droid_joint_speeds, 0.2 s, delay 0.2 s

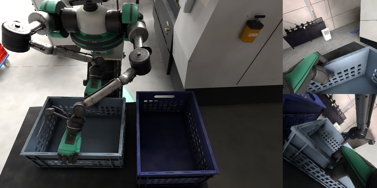R joints 115 8 -116 119 50 -87 113, 428 40 853, 17 -16 -97, 98 6 17, 5, tips 15 30 124, 21 47 124, 4 52 124, -12 49 122, -28 51 109. L joints 94 14 -100 66 47 -42 86, 703 -45 849, 18 -33 -93, -98 -7 -16, 0, tips 15 -36 124, 18 -50 124, 5 -51 125, -13 -51 122, -28 -69 109. Torso joints 202. Camera 935 262 1553, -64 1 -77, -2 100 3

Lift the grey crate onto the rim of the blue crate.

[0.05, 0.03, 0.06, 0.05, 0.06, -0.04, -0.03, 1.00, -0.003, 0.007, -0.003, -0.004, -0.017, -0.004, 0.004, -0.013, 0.004, 0.004, -0.030, -0.018, 0.004, -0.008, -0.005, 0.05, 0.02, 0.03, 0.06, 0.03, -0.06, -0.02, 1.00, 0.000, 0.000, 0.000, 0.000, 0.000, 0.000, 0.000, 0.000, 0.000, 0.000, 0.000, 0.000, 0.000, 0.000, 0.000, 0.000]
